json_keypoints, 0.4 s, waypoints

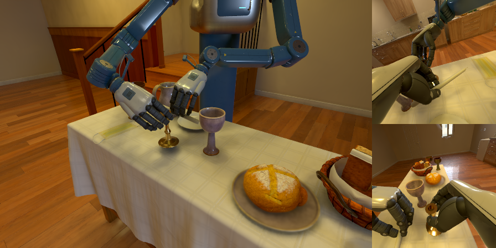R 646 -396 160, -31 58 -75, 88 47 -1, 29, tips 20 40 176, 30 94 179, 6 86 178, -17 84 173, -39 87 155. L 531 -342 132, -4 -32 -95, -85 51 -14, 10, tips 22 -50 176, 30 -81 178, 5 -81 177, -17 -79 172, -39 -79 155. Camera 1370 -365 492, -89 7 -46, 9 100 -3
{"right": {"points": [684.1, -465.4, 249.7, 624.7, -407.2, 159.8, 668.0, -384.3, 159.4], "thumb": [20.2, 39.8, 176.0], "index": [29.8, 94.3, 178.5], "middle": [5.9, 85.7, 177.7], "ring": [-17.4, 84.1, 172.7], "little": [-39.5, 86.9, 155.1]}, "left": {"points": [535.8, -304.1, 245.4, 518.3, -334.4, 129.6, 543.9, -349.9, 133.8], "thumb": [21.7, -49.7, 176.3], "index": [30.4, -81.1, 178.5], "middle": [5.2, -81.3, 177.3], "ring": [-17.4, -79.3, 172.5], "little": [-39.4, -78.8, 155.3]}}

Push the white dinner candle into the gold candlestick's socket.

{"right": {"points": [614.0, -424.5, 254.4, 564.3, -358.4, 165.8, 595.9, -344.3, 165.3], "thumb": [24.0, 65.3, 168.9], "index": [28.8, 77.2, 173.4], "middle": [6.3, 79.5, 174.8], "ring": [-17.9, 84.1, 172.7], "little": [-38.9, 86.8, 155.1]}, "left": {"points": [507.4, -204.3, 291.9, 485.4, -283.3, 203.7, 503.9, -289.9, 207.3], "thumb": [22.7, -74.8, 167.2], "index": [28.5, -66.1, 173.0], "middle": [5.7, -74.1, 173.9], "ring": [-17.1, -76.9, 171.6]}}
